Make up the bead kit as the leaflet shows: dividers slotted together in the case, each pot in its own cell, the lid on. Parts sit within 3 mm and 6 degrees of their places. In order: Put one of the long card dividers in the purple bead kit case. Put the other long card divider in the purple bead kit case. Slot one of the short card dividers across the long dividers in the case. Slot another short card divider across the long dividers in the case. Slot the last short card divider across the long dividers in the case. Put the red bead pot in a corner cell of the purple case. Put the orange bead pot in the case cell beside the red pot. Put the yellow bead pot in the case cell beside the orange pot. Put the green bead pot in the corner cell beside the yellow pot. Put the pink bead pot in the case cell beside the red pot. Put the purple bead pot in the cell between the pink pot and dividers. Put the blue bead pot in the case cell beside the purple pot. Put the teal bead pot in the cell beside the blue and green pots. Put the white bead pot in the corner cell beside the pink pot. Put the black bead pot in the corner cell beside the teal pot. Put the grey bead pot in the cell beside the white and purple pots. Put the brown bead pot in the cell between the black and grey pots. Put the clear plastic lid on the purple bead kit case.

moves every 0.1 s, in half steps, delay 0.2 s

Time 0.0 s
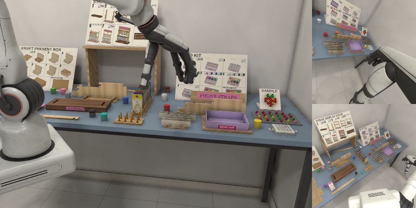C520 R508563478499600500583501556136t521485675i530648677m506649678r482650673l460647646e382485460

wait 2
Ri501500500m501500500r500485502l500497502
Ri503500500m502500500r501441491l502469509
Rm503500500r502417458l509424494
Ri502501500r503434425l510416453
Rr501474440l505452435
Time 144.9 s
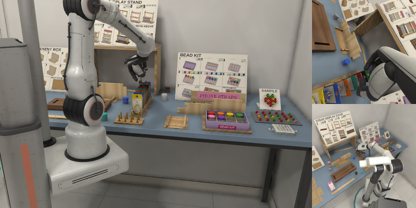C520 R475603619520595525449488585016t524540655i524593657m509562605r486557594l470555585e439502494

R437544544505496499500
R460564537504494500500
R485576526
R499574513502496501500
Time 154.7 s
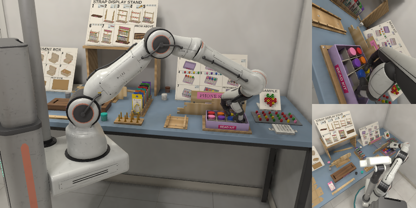C520 R594629557522594526461484591013t525542654i525589657m509563591r485560582l469559574e503533498

Rt500499500i500502500
Rt500498500i500502500
Rt500498500i500503500m500499502r500499502l500499502
Rt500499500m500499507r500500504l500500504
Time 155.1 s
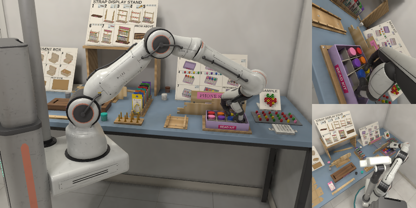C520 R594629557522594526461484591015t525541655i525591657m509563591r485560582l469559574e503533498

Rm500499510r500500505l501498507
R497494501i499500499m500500509r500500505
R497476501499500502500m500500506l500500502
R494454499r500500503l500500502
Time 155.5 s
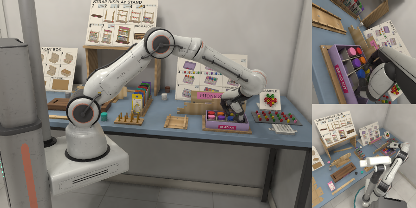C520 R594629557522594526461484591017t525540655i525593657m509562600r486559587l469557580e503533498

R476442502498498503500m499500502r500500503
R451444504496496507500
R424456506494496510500m500500501r500499502l501499501
R405470507493496512500l501499501
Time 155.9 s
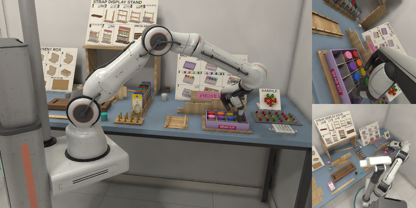C520 R591619557520595525461484591017t525540655i524593656m509562605r486559591l469556583e497527498

R394480507491494511500r500499501l501499501
R388486508493494512500r500499501
R390490509493494512500r500499501
R393492508492494514500
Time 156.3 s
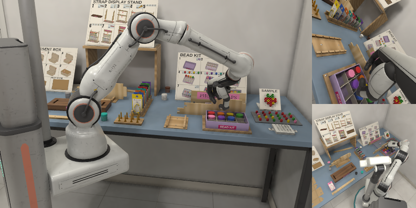C520 R570613559513597521459486590017t525540655i524593656m509562605r486558593l470555584e483516498

R391494507492494514500
R389496506492494514500
R391496507492494514500
R390496509492494514500
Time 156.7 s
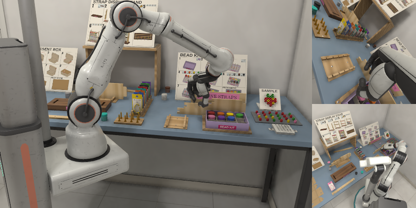C520 R546612560505599515457488589017t525540655i524593656m509562605r486557594l470555584e469509497

R391496507492494514500
R391496507492494514500
R393498508493494512500
R392498510493494512500
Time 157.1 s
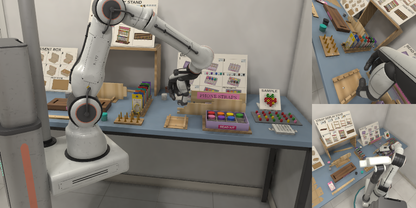C520 R521611562496600509454490588017t525540655i524593656m509562605r486557594l470555584e456504496

R390498509492494514500
R388500508492494514500
R391500507493496512500
R391500507493496512500
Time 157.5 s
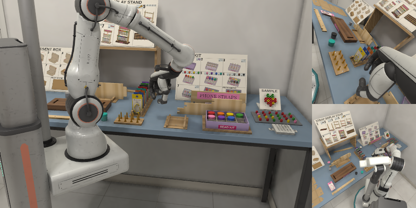C520 R497611564488599503451492587017t525540655i524593656m509562605r486557594l470555584e444502492

R390500509492494514500
R390502509492494514500
R390504509493496512500
R391508507493496512500
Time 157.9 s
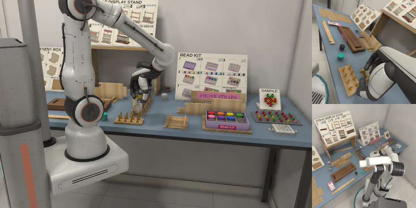C520 R473611566481598495448494585017t525540655i524593656m509562605r486557594l470555584e434502487

R392514506493494512500
R396522506495496513500
R417536502496496511500
R443548498497498510500
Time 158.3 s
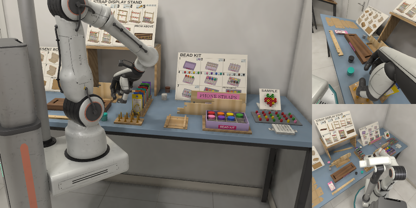C520 R449614567474596488445496584017t525540655i524593656m509562605r486557594l470555584e431502481

R469550498498500508500
R491544499500500504500
R500526500
hold
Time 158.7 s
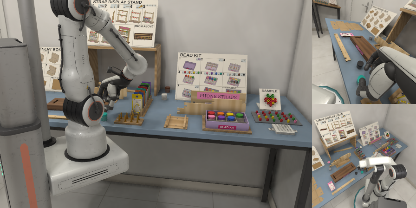C520 R438624567470594484444496583016t525540655i524593656m509562605r486557594l470555584e435502487

hold
hold
R501500498
hold
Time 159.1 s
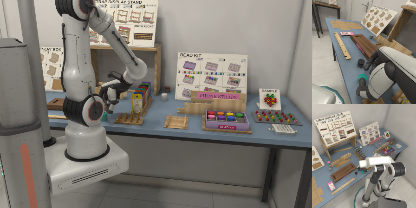C520 R438626567469594485444495583016t525540655i524593656m509562605r486557594l470555584e436502488

R504500498
R504500498
hold
R501500498
hold
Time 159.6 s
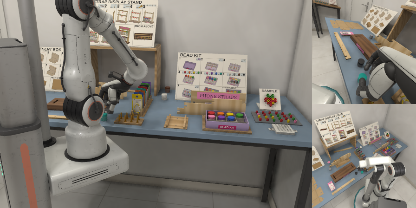C520 R438626567469594485444495583016t525540655i524593656m509562605r486557594l470555584e436502488

hold
R501504498t499497500i499503500
R498510499
R498514499i500502500
R498514499
R501512498
